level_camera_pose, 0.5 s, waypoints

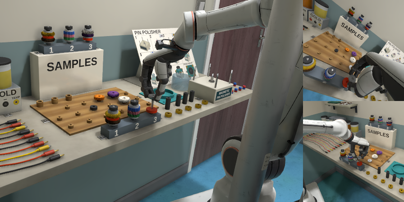R 43 365 1010, 0 100 0, -59 0 81, 24, tips 21 45 176, 34 89 178, 9 90 177, -14 61 79, -31 59 72. Base. Camera 463, 4 36 93, 100 -10 0
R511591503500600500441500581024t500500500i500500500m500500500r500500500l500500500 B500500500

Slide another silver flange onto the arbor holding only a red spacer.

R511594503500600499441501581009t502521493i498489497m499489496l501500500
